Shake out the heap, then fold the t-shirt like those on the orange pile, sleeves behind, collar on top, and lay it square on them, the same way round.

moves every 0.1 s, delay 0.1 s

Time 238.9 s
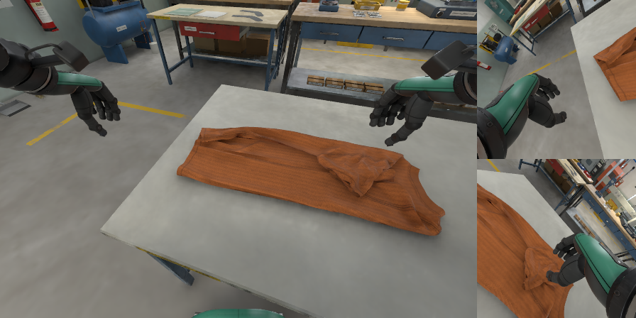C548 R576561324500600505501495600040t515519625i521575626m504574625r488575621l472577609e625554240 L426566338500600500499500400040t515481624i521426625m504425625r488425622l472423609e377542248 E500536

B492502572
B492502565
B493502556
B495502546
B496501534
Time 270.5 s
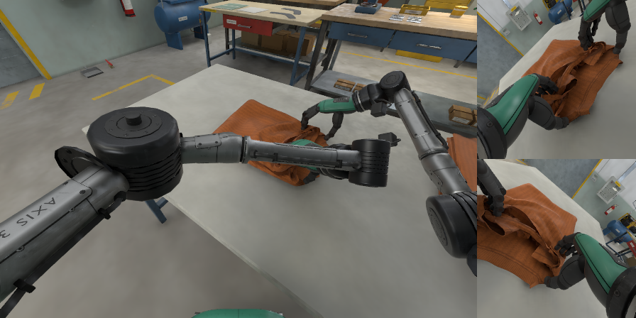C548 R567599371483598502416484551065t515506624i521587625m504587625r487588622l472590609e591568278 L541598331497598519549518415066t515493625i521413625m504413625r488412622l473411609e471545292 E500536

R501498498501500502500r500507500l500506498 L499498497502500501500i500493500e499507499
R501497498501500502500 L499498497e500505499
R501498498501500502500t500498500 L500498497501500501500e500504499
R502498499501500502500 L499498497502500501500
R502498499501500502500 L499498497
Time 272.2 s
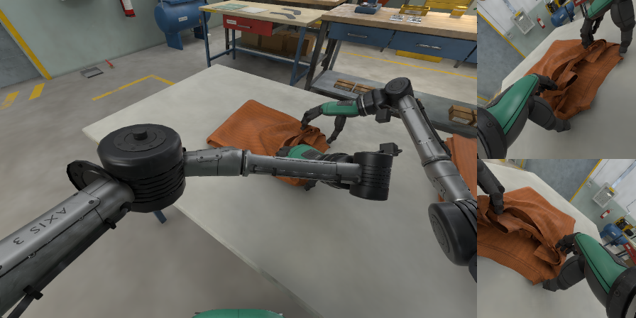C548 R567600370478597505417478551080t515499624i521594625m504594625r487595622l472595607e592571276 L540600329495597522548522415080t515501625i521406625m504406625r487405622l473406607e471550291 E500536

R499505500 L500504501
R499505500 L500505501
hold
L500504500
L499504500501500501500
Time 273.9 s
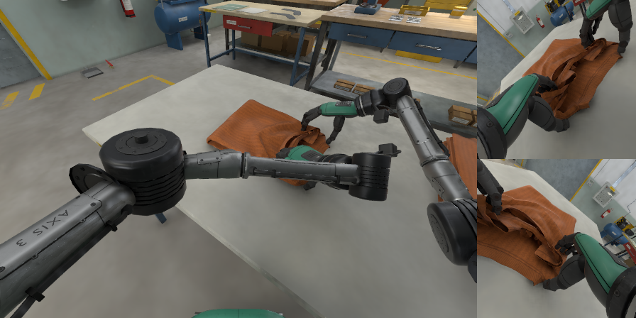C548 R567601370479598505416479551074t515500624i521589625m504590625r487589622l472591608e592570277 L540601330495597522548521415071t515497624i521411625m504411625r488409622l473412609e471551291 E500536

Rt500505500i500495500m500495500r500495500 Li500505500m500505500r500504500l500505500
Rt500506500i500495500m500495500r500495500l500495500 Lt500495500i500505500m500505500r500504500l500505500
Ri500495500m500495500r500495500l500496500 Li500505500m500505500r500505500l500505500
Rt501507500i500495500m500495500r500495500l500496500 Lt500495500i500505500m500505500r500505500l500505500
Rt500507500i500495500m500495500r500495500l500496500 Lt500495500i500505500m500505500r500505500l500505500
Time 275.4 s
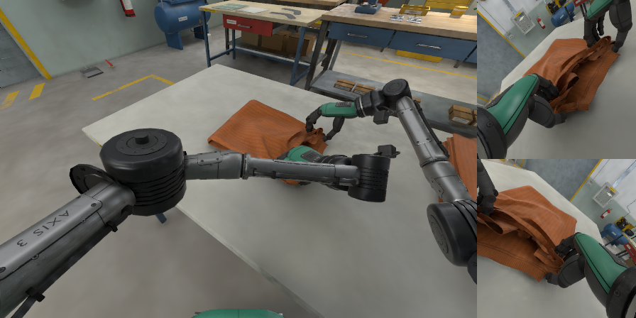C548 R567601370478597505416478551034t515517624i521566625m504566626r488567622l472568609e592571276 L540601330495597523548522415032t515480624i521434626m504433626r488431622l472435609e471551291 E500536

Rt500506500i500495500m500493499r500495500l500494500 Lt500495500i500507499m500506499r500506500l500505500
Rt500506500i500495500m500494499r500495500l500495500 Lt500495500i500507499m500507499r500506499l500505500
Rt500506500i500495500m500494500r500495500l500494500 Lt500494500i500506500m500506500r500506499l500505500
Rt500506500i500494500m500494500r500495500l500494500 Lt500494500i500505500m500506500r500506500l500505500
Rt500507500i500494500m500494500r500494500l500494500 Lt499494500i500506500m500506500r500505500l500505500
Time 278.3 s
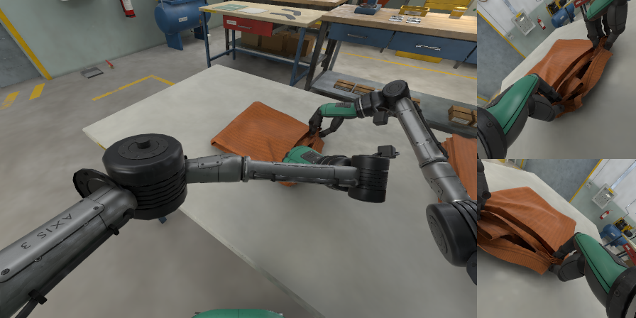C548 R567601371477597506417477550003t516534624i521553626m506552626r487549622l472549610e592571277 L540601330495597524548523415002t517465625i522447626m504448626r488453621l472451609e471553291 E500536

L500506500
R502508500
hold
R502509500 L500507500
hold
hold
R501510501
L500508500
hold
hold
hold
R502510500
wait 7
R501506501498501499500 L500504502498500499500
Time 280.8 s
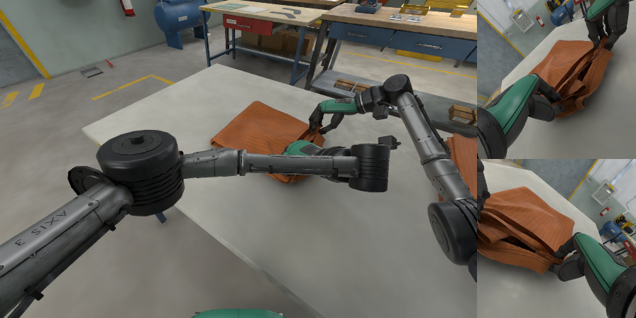C548 R566597370479598504418480553003t516534624i521552626m506552626r487549622l472549610e592570277 L539597331496598521549520415002t517465625i522447626m504449626r488455620l472451609e469551291 E500536

R495483503500501500500 L495483504
R495483504 L495483504
R494484505 L494484505e494485505
R493484505 L493484505e493480506
R493485504 L493484504e493483504
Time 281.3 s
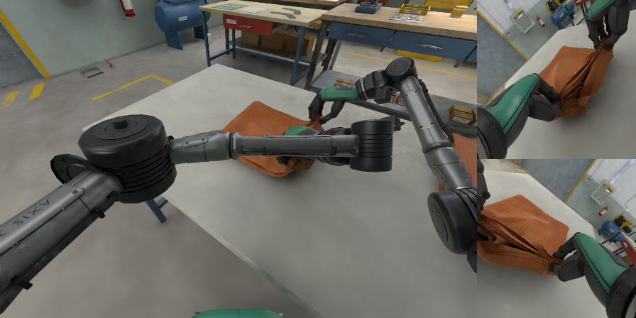C548 R563588373479598504418480554003t516534624i521552626m506552626r487549622l472549610e591566280 L536588333496598521549520415002t517465625i522447626m504449626r488455620l472451609e466545294 E500536

R494484505 L493484504e494488503
R494484505 L494484504e494486503
R493485504 L494485505e494483503
R493484505 L493484505e494483502
R493484505 L493485504e494484502
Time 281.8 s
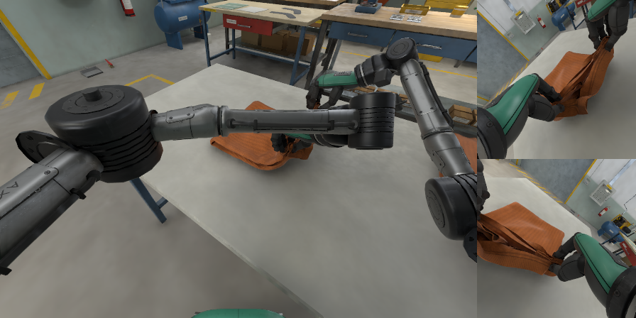C548 R560580375479598505418480554003t516534624i521552626m506552626r487549622l472549610e588562283 L532579336496598521549520415002t517465625i522447626m504449626r488455620l472451609e462537295 E500536

R494487503 L495488503e495485501
R496492502 L496492503e497488501
R498494502 L498495502
hold
hold
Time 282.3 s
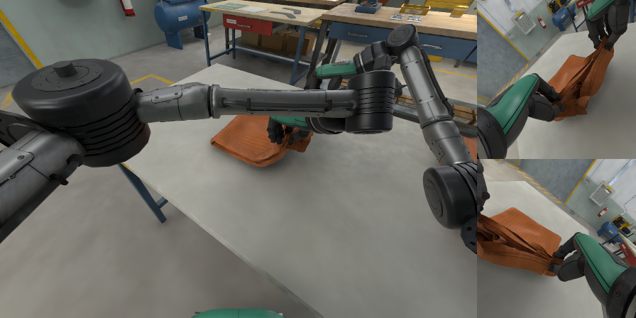C548 R558576377479598505418480554003t516534624i521552626m506552626r487549622l472549610e587559285 L531575337496598521549520415002t517465625i522447626m504449626r488455620l472451609e461532296 E500536

L500499499
hold
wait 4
R497494502 L497494502
R493487505 L494488504
R489480507 L491482506
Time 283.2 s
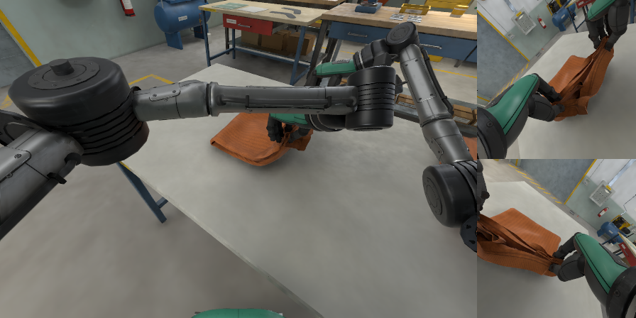C548 R556573378479598505418480554003t516534624i521552626m506552626r487549622l472549610e586557286 L530573338496598521549520415002t517465625i522447626m504449626r488455620l472451609e459530296 E500536

R488477508 L488479508e490483500
R487475508 L487476509e489475499
R487474508 L488475508e490474498
R486475508 L488476507e489475497
R487474508 L487474508e489479497
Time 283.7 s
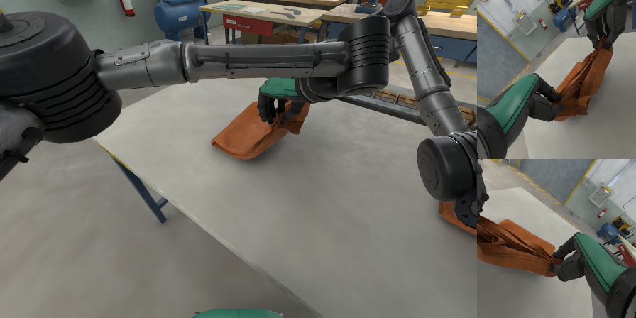C548 R550561382479598504418480554003t516534624i521552626m506552626r487549622l472549610e580547292 L524561342496598521549520415002t517465625i522447626m504449626r488455620l472451609e454519295 E500536

R488475507 L486474508e488484497
R488474506 L487474508500501501500e490489498
R488474506501501500500 L487475507e489491498
R489475506500502500500 L487476507500502501500e489491498
R489473506501503501500 L486474507501503501500e487489497
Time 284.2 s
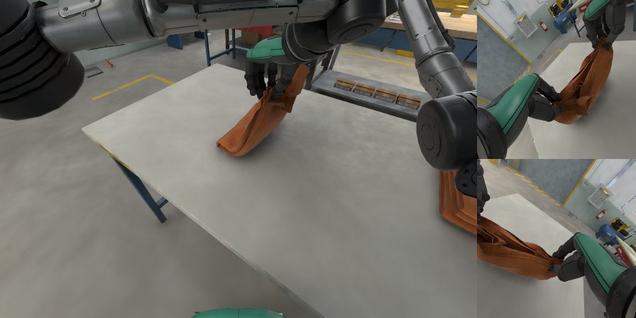C548 R544547386479598505419480555003t516534624i521552626m506552626r487549622l472549610e573533295 L516547346496598521547520414002t517465625i522447626m504449626r488455620l472451609e448512294 E500536

R488474504501503501500 L486474506501503501500e487488497
R488475502501503501500 L486474505501503501500
R488474502501504501500 L486474505501503500500
R490475501501504500500 L486476504500503500500m501514492
R491475500501504500500 L485476504501504501500
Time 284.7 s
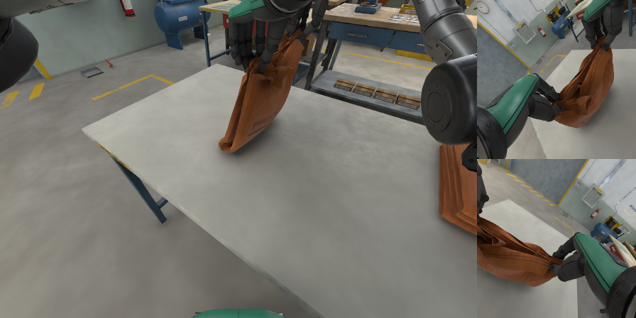C548 R538534388478597508423478560003t516534624i521552626m506552626r487549622l472549610e568524295 L509534350496597522542522412002t517465625i522447626m504449626r488455620l472451609e441508292 E500536

R493476497501505501500 L484476504501505501500
R495476494501507502500 L483476504501507501500
R497478492501509501500 L483477502501508501500e479492493
R496479490501510501500 L482478501502510501500e477494493
R494479487501510501500 L482480500502511501500e477496493
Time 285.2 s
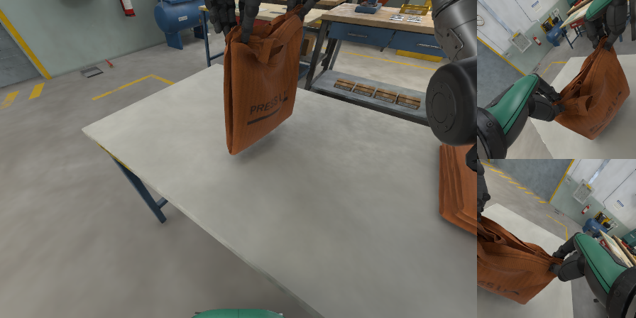C548 R535522385478597513432475569003t515534624i521552626m506552626r487549622l472549610e571527295 L500522352497597525529524408002t518465625i522447626m504449626r488455620l472451609e431504289 E500536

R494481486501510502500 L481481499501511501500e476497492
R493483484501510502500 L481482499501510501500
R494484483501511501500 L482484499502510501500
R494488484501511501500 L485488499501511501500
R494491485501510501500 L487491500501511501500
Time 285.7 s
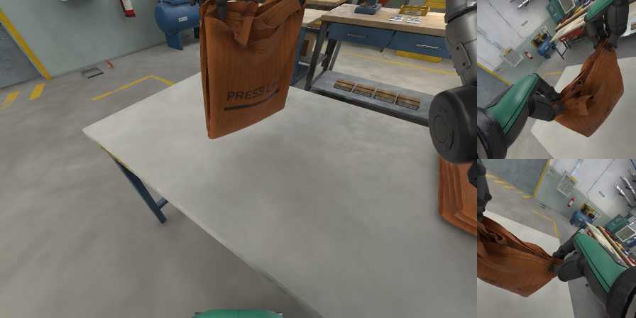C548 R531514377479596519447472580003t515534624i521552626m506552626r487549622l472549610e577534294 L491514352500596527510527404002t518465625i522447626m504449626r488456620l472451609e419504285 E500536

R494494486501510501500 L488493500501510501500e485509497
R496494487501511500500 L489494500501510500500
R496495486501511500500t507545475e507502498 L490495500501511500500
R496494485501510500500 L491495500501511500500
R497495484501510500500 L491495499501511500500
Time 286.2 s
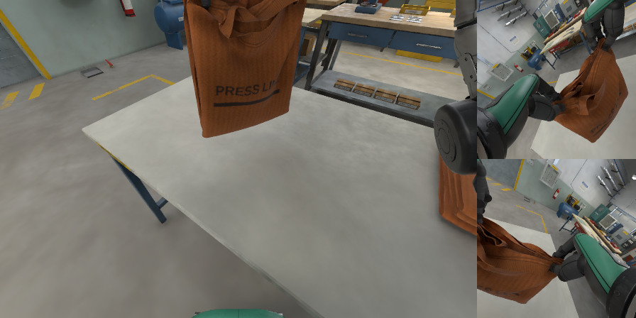C548 R529511370482595526464470588003t514534624i521552626m506553627r487549622l472549610e580537293 L486511352505596529491529405001t519465624i522447626m504450625r488456619l472451609e411509283 E500536

R496495483500511500500m499483491 L491495500501511500500
R496496482500511500500 L491495500501510500500
R496496481501511500500 L491496500501510500500
R497496481501510500500i496471484 L492496500501511500500
R497496480500510500500t508545474 L491497500501511500500
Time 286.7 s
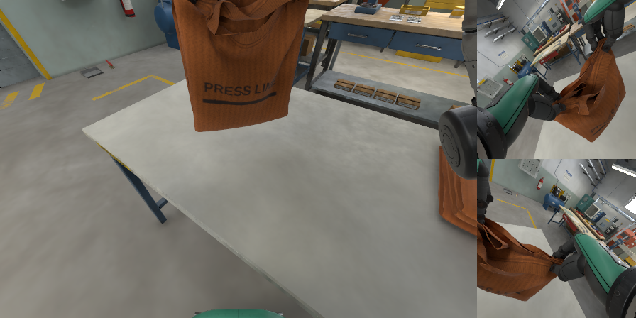C548 R527509361487594530482468593003t513534624i521552626m504553627r487549622l472549610e581537292 L481509352510595529473531409001t520464624i522447627m504450625r489456619l472451609e404512280 E500536

R496497480500511501500 L491498500501511500500
R496498480501510500500 L492498500501510500500
R497499483501508500500 L494499500501508500500
R498499487500506500500 L495499500501506500500
R499499493499504500500 L498499500500504500500
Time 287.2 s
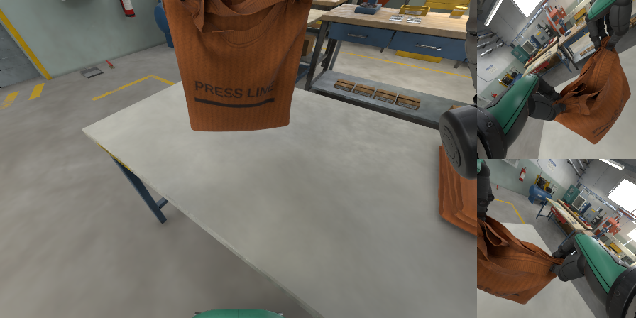C548 R526509352492594533498466594003t513534624i522551626m504553627r487549623l472549610e581537292 L478509352515595528458532415001t521464624i522447627m504450625r489456619l472451609e400516279 E500536

hold
R501500500500500500500
hold
hold
hold
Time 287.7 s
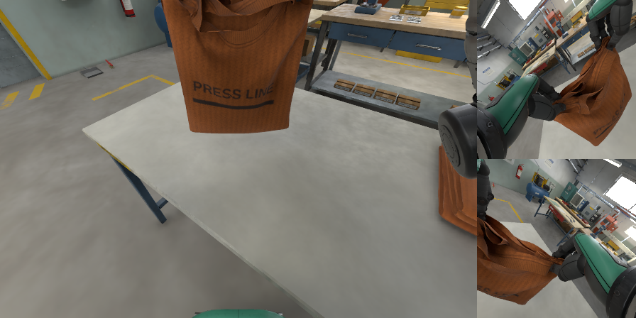C548 R526509352492594533499467594003t513534624i522551626m504553627r487549623l472549610e581537292 L478509352515595528457532416001t521464624i522447627m504450625r489457619l472451609e400516279 E500536

hold
hold
hold
hold
hold
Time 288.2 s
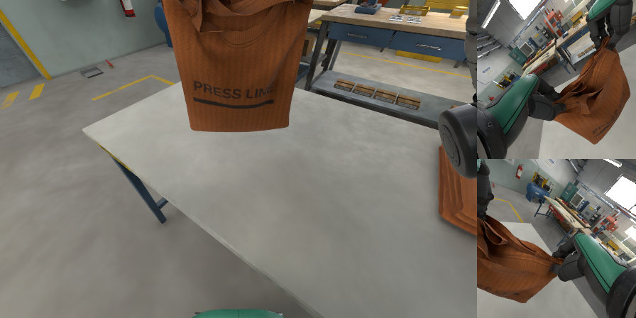C548 R526509352492594533499467594003t513534624i522551626m504553627r487549623l472549610e581537292 L478509352515595528457532416001t521464624i522447627m504450625r489457619l472451609e400516279 E500536

hold
hold
hold
hold
hold
hold
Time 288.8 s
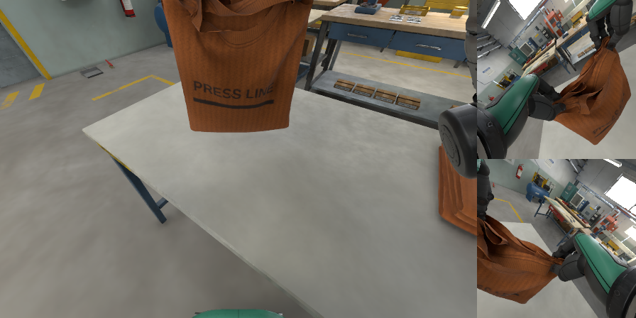C548 R526509352492594533499467594003t513534624i522551626m504553627r487549623l472549610e581537292 L478509352515595528457532416001t521464624i522447627m504450625r489457619l472451609e400516279 E500536

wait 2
B499496495
B498487485
B497477473
R507499499 B496468462
B495460451
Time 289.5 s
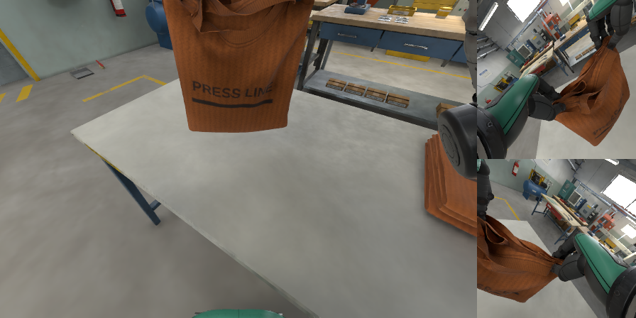C548 R526509352493594533499467594003t512534624i522551626m504553627r487549623l472549610e585537291 L478509352516595528457532416001t521464624i522447627m504450625r489457619l472451609e405516280 E500536

B493452443
B491447436
B490443431
B490440428
B490439427
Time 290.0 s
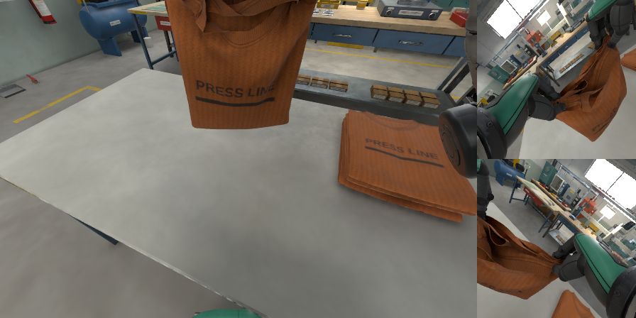C548 R526509352492594533499467594003t512534624i522551626m504553627r487550623l472549610e587537290 L478509352515595528457532416000t522464624i522447627m504450625r489457619l472451609e406516281 E500536

B490441428
L499499498 B490444431
B491447437
B493453444
Rr502492496 B495461453
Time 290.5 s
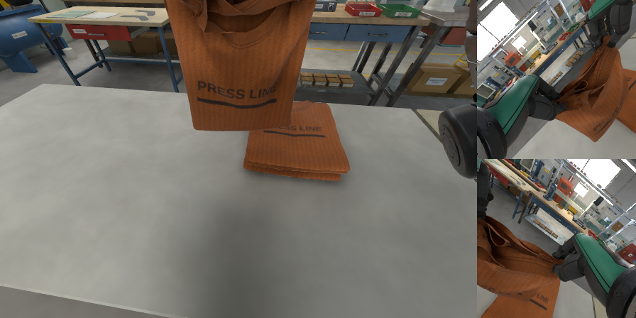C548 R526509352492594533499467594003t511534624i522551626m504553627r486550623l472549610e584537291 L478509352515595528457532416000t522464624i522447627m504451625r489457619l472451609e404516280 E500536

B496470463
B497479474
B499489486
hold
hold
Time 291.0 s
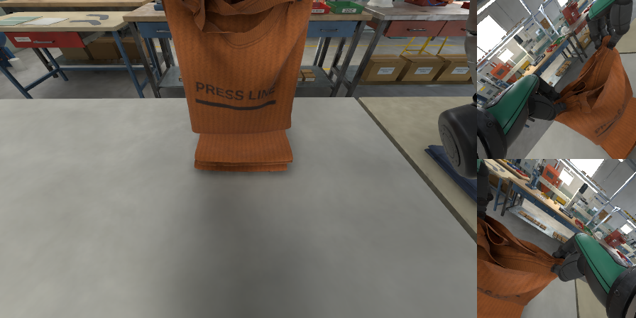C548 R526509352492594533499466594003t511534624i522551626m504553627r487547622l472549610e580537293 L478508352515595528457532416000t522464624i522447627m504451625r489457619l472451609e400516279 E500536

hold
hold
hold
hold
hold
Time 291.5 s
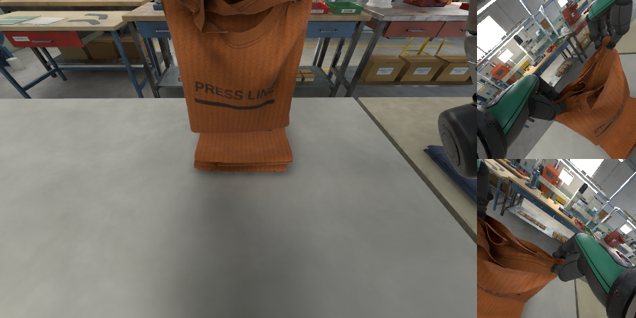C548 R526509352492594533499467594003t511534624i522551626m504553627r487547622l472549610e581537293 L478509352515595528457532416000t522464624i522447627m504451625r489457619l472451609e400516279 E500536

hold
hold
hold
hold
hold
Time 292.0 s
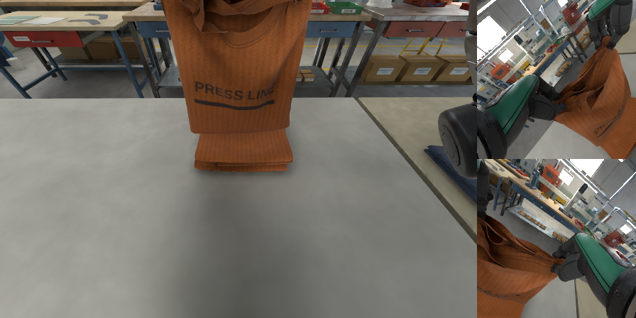C548 R526509352492594533499467594003t511534624i522551626m504553627r487547622l472549610e581537292 L478509352515595528457532416000t522464624i522447627m504451625r489457619l472451609e400516279 E500536

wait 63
R501500496 L501500496
R502501493 L502501492
R503501489 L503502488
R504502487e511499496 L504502486
R504503486e514498495 L504502485
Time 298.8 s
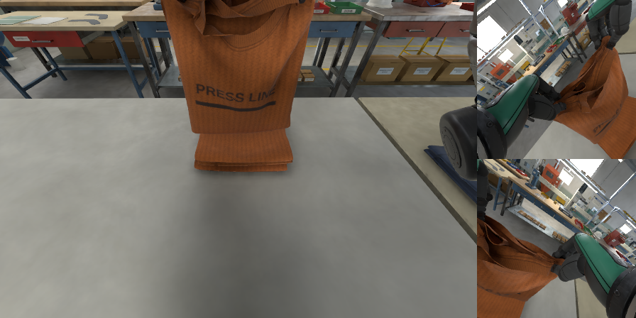C548 R526509349492594533499466594003t511534624i522551626m504553627r487547622l472549610e583537291 L479509349515595528457532416000t522464624i522447627m504451625r489457619l472451609e399517277 E500536

R504503486e513498495 L504503485500499500500
R503503486e511499495 L503504486
R502504486e510498495 L502504486
R501505486e512497494 L501505486
R501506487e515494492 L501506486
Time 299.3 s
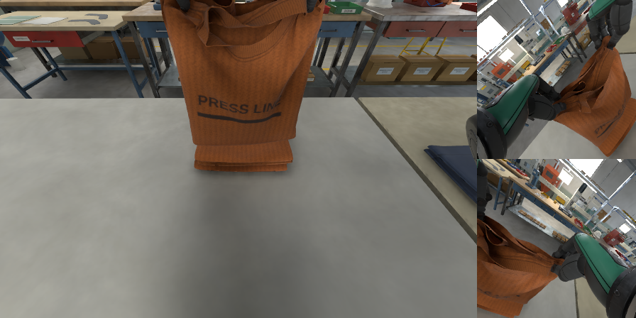C548 R528512342492594533499466594003t511534624i522551626m504553627r487547622l472549610e590537289 L480512341515595528458532415000t522464624i522447627m504451625r489457619l472451609e396517275 E500536

R501506487500499500500e516492491 L500506486
R500507487e514494492 L500507487
R500509489e512496493 L500509490
R500510492e510498493 L500510493
R500512499e507502495 L500512499500500500500
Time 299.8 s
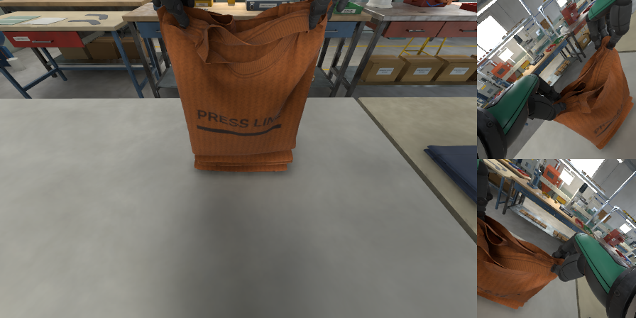C548 R528516335492594534498466594003t511534624i522551626m504553627r487547622l472549610e597534284 L480516335515595528458532415000t522464624i522447627m504451625r489457619l472451609e393519273 E500536

R500511504 L500512504
R500512508 L500512508
R500511510 L500510510
R500510511 L500510511
R500508511 L500508511
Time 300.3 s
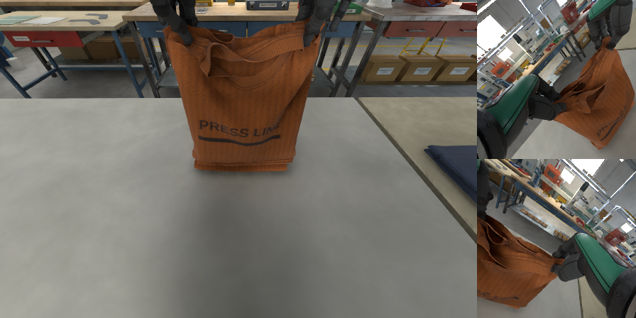C548 R528522338492594533498467594003t511534624i522551626m504553627r487547622l472549610e599538283 L480522338515595528458532415000t522464624i522447627m504451625r489457619l472451609e393522273 E500536

R500507512 L500507512
R500507512 L500507513
R500507513 L500507512
R500507513 L500507512
R499508512 L500508512
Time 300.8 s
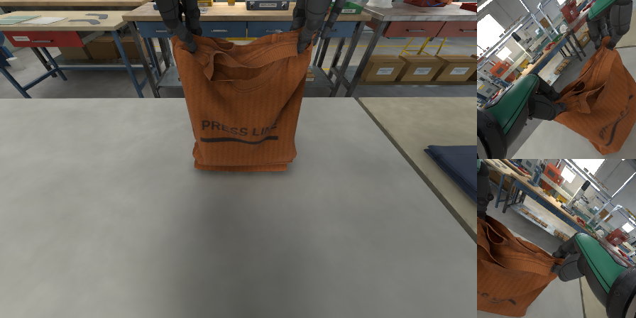C548 R528526345492594533498467594003t511534624i522551626m504553627r487547622l472549610e598540283 L480526345515595528458532415000t522464624i522447627m504451625r489457619l472451609e394524275 E500536

R500508511 L500509511
R500508511 L500509511
R500509511 L500509511
R500510511 L500509511e502501502
R500509511 L500509511
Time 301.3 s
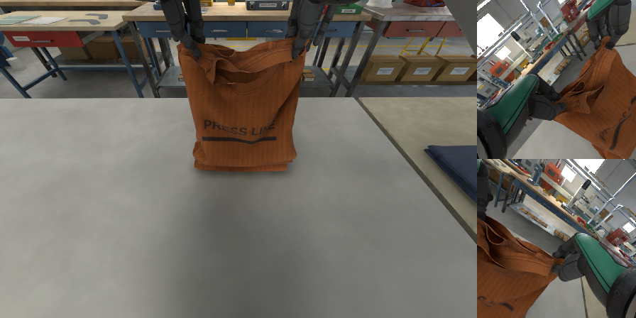C548 R528531352492594533498467594003t511534624i522551626m504553627r487547622l472549610e598542283 L480531351515595528458532415000t522464624i522447627m504451625r489457619l472451609e395526277 E500536

R500508511 L500508511
R500509510 L500510511
R500510510e496508501 L500509511
R500510511 L500509511
R499509511 L499509511
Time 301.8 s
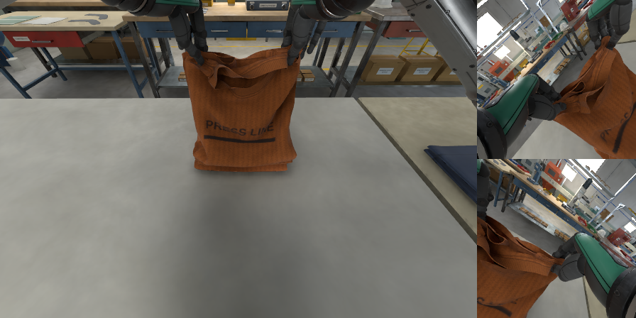C548 R528537358492594533498467594003t511534624i522551626m504553627r487547622l472549610e596546284 L480536358515595528458532415000t522464624i522447627m504451625r489457619l472451609e397528278 E500536

R500509511 L500510510
R500509511 L500509510
R500509510 L500509511
R500509510 L500509511
R500509511 L500510511
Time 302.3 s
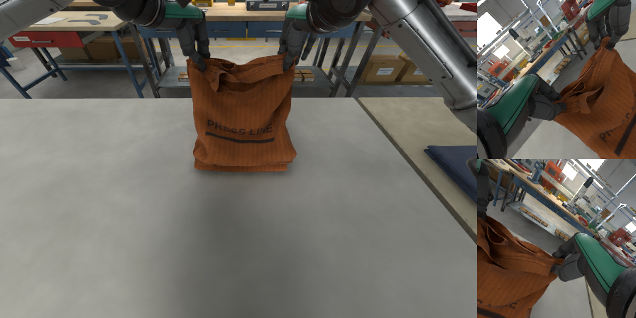C548 R528542363492594533498467594003t511534624i522551626m504553627r487547622l472549610e595548284 L480542364515595528458532415000t522464624i522447627m504451625r489457619l472451609e399530280 E500536

R500510511 L500509510
R500510510 L500509510
R500509510 L500509511
R500509511 L500510511
R500510511 L500510510
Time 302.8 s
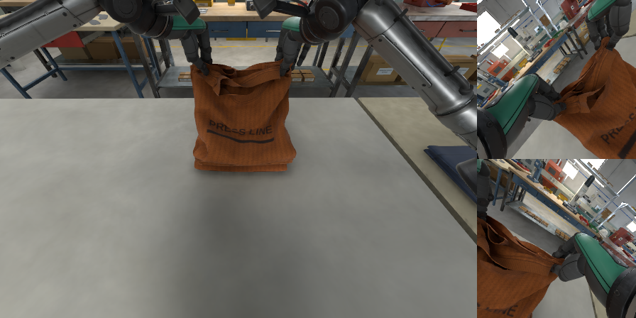C548 R528547369492594533498467594003t511534624i522551626m504553627r487547622l472549610e593550285 L480547369515595528458532415000t522464624i522447627m504451625r489457619l472451609e401532282 E500536

R500510510 L500510510
R499507508 L500508508
R499505506 L500505506
R500502503
hold
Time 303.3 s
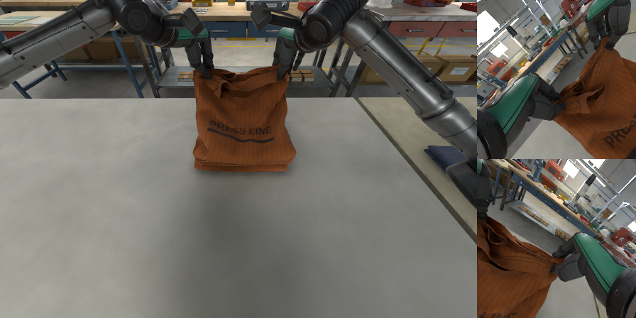C548 R528551374492594533498467594003t511534624i522551626m504553627r487547622l472549610e592551285 L480551374515595528458532415000t522464624i522447627m504451625r489457619l472451609e403534283 E500536

hold
hold
L500500500
hold
hold
R501499499 L501500500
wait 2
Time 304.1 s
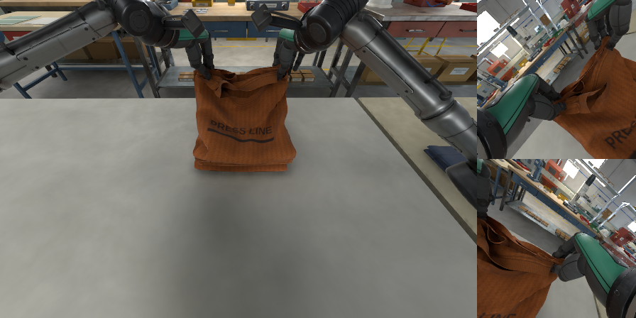C548 R528551374492594533498466594003t511534624i522551626m504553627r487547622l472549610e592551285 L480552374515595529458532415000t522463624i522447627m504451625r489457619l472451609e403534283 E500536

R500500500
hold
hold
hold
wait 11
R500501502 L500501502e500497500
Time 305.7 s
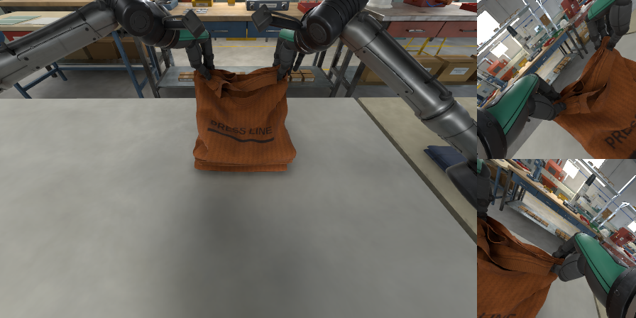C548 R528551374492594533498466594003t511534624i522551626m504554628r487546621l472549610e592551285 L480552374515595529458532415000t522463624i522447627m504451625r489457619l472451609e403534283 E500536

R500504505 L500504505
R500506508 L500506508
R500508509 L500508509
R500509510 L500508509
R500509509 L500508509
